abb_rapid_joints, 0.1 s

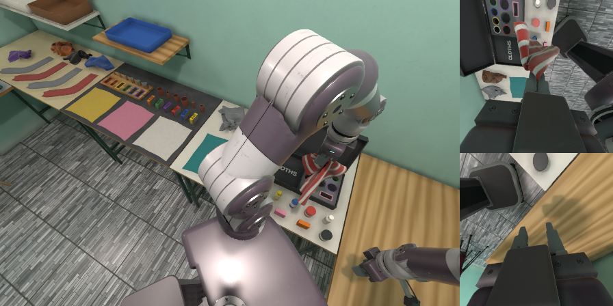R joints -18 34 34 99 1 13 -72, 386 -79 963, 0 0 -100, 100 0 0, 40. L joints 9 -10 32 109 0 50 -66, 349 235 1202, -1 0 -100, -84 -54 0, 6. Torso joints 861. Base. Head 66 57. Camera -29 64 1724, 22 49 -84, 91 -41 0
T_ROB_R: MoveAbsJ [-18.5,34.0,34.2,99.2,0.6,12.6,-72.0], vmax, fine, tool0;
T_ROB_R: g_MoveTo 40.0;
T_ROB_L: MoveAbsJ [9.0,-9.9,31.6,108.8,-0.2,49.7,-65.9], vmax, fine, tool0;
T_ROB_L: g_MoveTo 6.0;
Set_torso [861.3];
Set_base [0.0,0.0,0.0];
Set_head [65.8,57.3];

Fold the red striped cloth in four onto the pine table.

T_ROB_R: MoveAbsJ [-18.5,33.9,34.2,99.2,0.7,12.5,-72.1], vmax, fine, tool0;
T_ROB_L: MoveAbsJ [6.9,-9.3,31.4,108.2,-0.3,49.9,-66.8], vmax, fine, tool0;
T_ROB_L: g_MoveTo 2.1;
Set_head [65.7,57.3];
